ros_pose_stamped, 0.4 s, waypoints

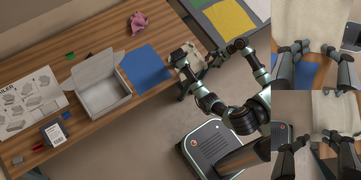R 476 -79 850, 19 55 -81, 97 -1 22, 30, tips 0 -24 146, 12 23 146, -12 23 147. L 560 101 821, 2 -25 -97, -98 -17 2, 30, tips 0 24 145, 12 -23 146, -12 -23 146. Base. Camera 75 860 2476, 28 -25 -93, -55 -83 6
right_pose: {position: {x: 0.4762, y: -0.0790, z: 0.8499}, orientation: {x: -0.653, y: -0.693, z: -0.280, w: 0.126}}
right_gripper: {position: 0.0302}
right_thumb: {thumb_x: 0.0000, thumb_y: -0.0240, thumb_z: 0.1456}
right_index: {index_x: 0.0115, index_y: 0.0235, index_z: 0.1464}
right_middle: {middle_x: -0.0115, middle_y: 0.0231, middle_z: 0.1467}
left_pose: {position: {x: 0.5597, y: 0.1011, z: 0.8205}, orientation: {x: 0.760, y: -0.637, z: 0.088, w: 0.090}}
left_gripper: {position: 0.0300}
left_thumb: {thumb_x: 0.0000, thumb_y: 0.0244, thumb_z: 0.1454}
left_index: {index_x: 0.0115, index_y: -0.0226, index_z: 0.1463}
left_middle: {middle_x: -0.0115, middle_y: -0.0227, middle_z: 0.1464}
base: {forward: 0.0000, left: 0.0000, turn_left: 0.000}

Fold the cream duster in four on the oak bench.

right_pose: {position: {x: 0.4934, y: -0.0613, z: 0.8411}, orientation: {x: -0.677, y: -0.676, z: -0.212, w: 0.197}}
right_thumb: {thumb_x: 0.0000, thumb_y: -0.0245, thumb_z: 0.1455}
right_index: {index_x: 0.0115, index_y: 0.0232, index_z: 0.1463}
right_middle: {middle_x: -0.0115, middle_y: 0.0232, middle_z: 0.1467}
left_pose: {position: {x: 0.5584, y: 0.1012, z: 0.8177}, orientation: {x: 0.760, y: -0.637, z: 0.086, w: 0.094}}
left_gripper: {position: 0.0302}
left_thumb: {thumb_x: 0.0000, thumb_y: 0.0245, thumb_z: 0.1454}
left_index: {index_x: 0.0115, index_y: -0.0227, index_z: 0.1462}
left_middle: {middle_x: -0.0115, middle_y: -0.0235, middle_z: 0.1472}
